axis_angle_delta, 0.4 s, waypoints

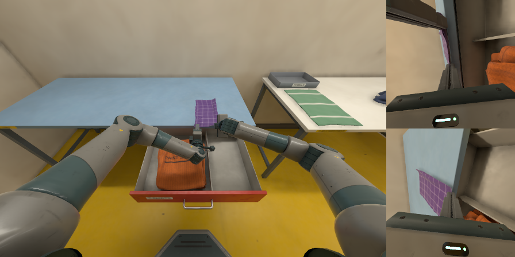R 755 -154 835, 74 6 -67, -67 -1 -74, 2. L 751 -30 828, 98 -4 -17, -17 -1 -99, 2. Base. Head 0 45. Camera 137 -1 1425, 71 0 -71, 0 -100 0

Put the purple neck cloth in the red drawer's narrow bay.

right position: -0.1 0.0 0.6; rotation: 0.18 0.98 0.04 1.1; gripper: 0.0
left position: 0.0 0.0 0.8; rotation: 0.03 1.00 0.00 2.7; gripper: 0.0
base: 0.0 0.0 0.0
